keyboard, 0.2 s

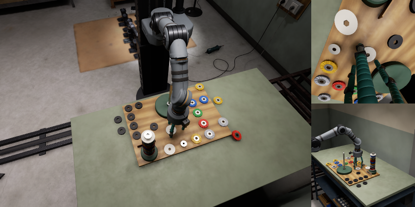R 109 881 423, 0 100 -1, -100 0 -7, 80. Base. Camera 914, 0 83 56, 100 0 0

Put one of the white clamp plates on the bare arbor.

> f5
